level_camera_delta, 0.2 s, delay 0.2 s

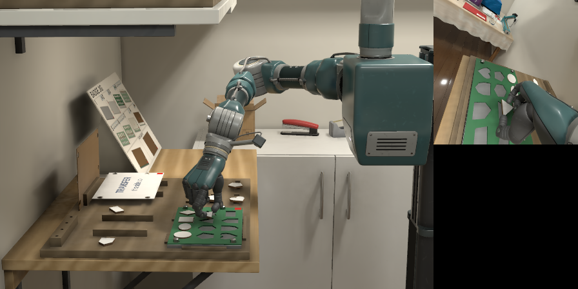R -24 533 1574, 1 100 0, -53 0 -85, 16, tips 17 25 107, 17 67 108, 6 45 63, -10 42 56, -22 42 51. Base. Camera 571, 0 23 97, 100 1 0

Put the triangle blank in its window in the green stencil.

R501503501500500500485t500506498i501494497m500500500r499500500l500500500 B500500500
